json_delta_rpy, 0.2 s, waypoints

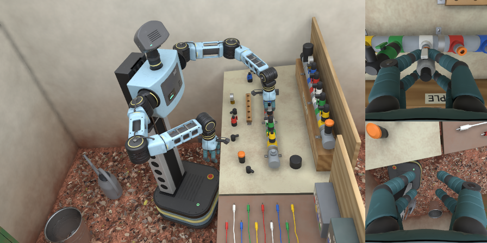R 406 -253 216, 0 0 -100, 12 -99 0, 35, tips 18 -25 131, 19 26 131, -19 25 131, -19 -25 131. L 564 186 156, 0 1 -100, -28 96 1, 6, tips 20 10 130, 19 -12 130, -19 -10 130, -19 9 130. Base. Camera 902 -1130 1380, -42 61 -67, 89 40 -20

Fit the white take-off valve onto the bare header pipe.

{"right": {"position": {"x": -0.3, "y": 0.0, "z": 0.1}, "rotation": {"roll": -0.1, "pitch": 0.0, "yaw": 0.0}, "thumb": {"thumb_x": 0.1, "thumb_y": -0.4, "thumb_z": 0.0}, "index": {"index_x": 0.0, "index_y": 0.4, "index_z": 0.0}, "middle": {"middle_x": 0.0, "middle_y": -0.3, "middle_z": -0.1}, "ring": {"ring_x": 0.0, "ring_y": 0.2, "ring_z": 0.0}}, "left": {"position": {"x": 0.6, "y": 0.2, "z": -11.4}, "rotation": {"roll": -0.6, "pitch": 0.2, "yaw": -3.5}, "grip": 0.00, "thumb": {"thumb_x": -1.1, "thumb_y": -14.1, "thumb_z": -6.2}, "index": {"index_x": 0.0, "index_y": 21.3, "index_z": -10.2}, "middle": {"middle_x": 1.0, "middle_y": 18.3, "middle_z": -9.2}, "ring": {"ring_x": 0.0, "ring_y": -18.1, "ring_z": -9.1}}}
